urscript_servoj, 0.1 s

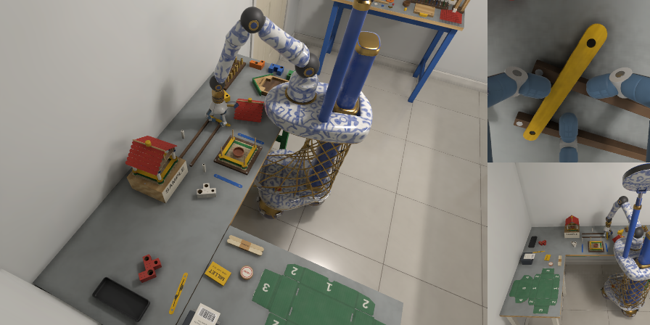R joints -14 45 5 114 -7 22 -47, 454 128 19, -1 1 -100, 33 94 1, 36, tips 0 -26 133, 22 13 133, -23 13 132. Torso joints 584. Base. Camera 141 1228 1183, 9 -59 -80, -98 -19 3
servoj([-0.2383, 0.7828, 0.0826, 1.9864, -0.1297, 0.3804, -0.8125])
rq_move(191)
set_thumb([0.000, -0.026, 0.133])
set_index([0.022, 0.013, 0.133])
set_middle([-0.023, 0.013, 0.132])
set_torso([0.584])
set_base([0.000, 0.000, 0.0000])

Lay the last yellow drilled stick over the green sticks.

servoj([-0.2445, 0.8066, 0.0757, 1.9835, -0.1323, 0.3526, -0.8059])
rq_move(190)
set_middle([-0.022, 0.013, 0.133])
set_base([0.000, 0.000, 0.0001])
